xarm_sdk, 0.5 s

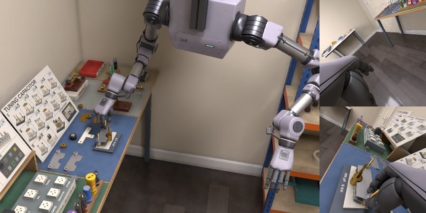R 283 -360 65, 7 4 -100, 98 -18 6, 10, tips 15 33 124, 21 57 126, 5 58 125, -12 43 56, -28 40 50. L 328 449 126, 0 0 -100, -100 0 0, 96, tips 15 12 123, 26 -105 124, 5 -106 125, -16 -106 122, -40 -102 103. Base. Camera 1492 469 1158, -76 -34 -56, -43 90 4
right.set_servo_cartesian([283.1, -359.8, 64.9, 176.4, -2.9, 79.5])
right.set_gripper_position(86)
right.move_thumb(14.7, 32.8, 124.2)
right.move_index(21.3, 57.0, 125.9)
right.move_middle(5.0, 58.0, 125.0)
right.move_ring(-11.8, 42.8, 56.1)
right.move_little(-27.7, 40.1, 50.4)
left.set_servo_cartesian([328.2, 449.0, 126.3, -180.0, 0.0, -90.0])
left.set_gripper_position(850)
left.move_thumb(15.0, 12.0, 123.1)
left.move_index(25.9, -105.4, 124.4)
left.move_middle(5.0, -106.2, 125.3)
left.move_ring(-16.1, -106.3, 121.7)
left.move_little(-39.7, -102.0, 103.2)
base.move(0.0, 0.0, 0.0)

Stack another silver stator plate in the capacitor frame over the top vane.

right.set_servo_cartesian([283.1, -359.7, 60.9, 176.4, -3.0, 79.5])
right.set_gripper_position(110)
right.move_thumb(14.6, 31.7, 124.3)
right.move_index(21.3, 58.1, 126.0)
right.move_middle(5.0, 59.1, 125.2)
right.move_ring(-11.7, 42.9, 56.1)
right.move_little(-27.5, 40.2, 50.3)
left.set_servo_cartesian([328.3, 449.1, 126.4, -180.0, 0.0, -90.0])
